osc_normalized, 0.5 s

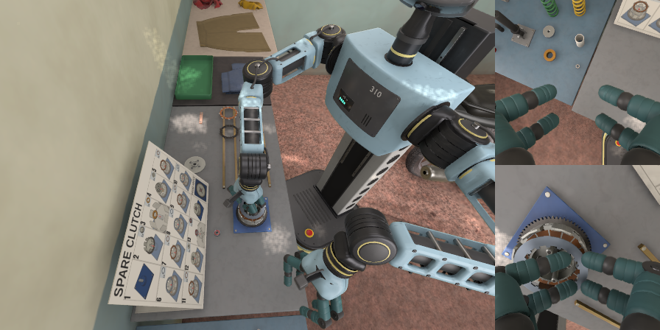R 492 45 760, 3 -6 -100, 35 -94 7, 9, tips 19 -14 109, 19 12 108, -19 11 110, -19 -8 110. L 512 349 894, 45 11 -89, 1 -99 -12, 41, tips 19 28 113, 19 -28 113, -19 -28 113, -19 28 113. Base. Camera 653 348 1450, -27 -52 -81, -91 42 4

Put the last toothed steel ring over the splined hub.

[0.001, 0.002, -0.038, 0.000, 0.000, 0.000, 1.00, 0.000, -0.018, 0.012, 0.000, 0.022, 0.018, 0.000, 0.034, 0.028, 0.000, -0.032, 0.026, 0.000, 0.000, 0.000, 0.000, 0.000, 0.000, 0.27, 0.000, 0.000, 0.000, 0.000, 0.000, 0.000, 0.000, 0.000, 0.000, 0.000, 0.000, 0.000, 0.000, 0.000, 0.000]
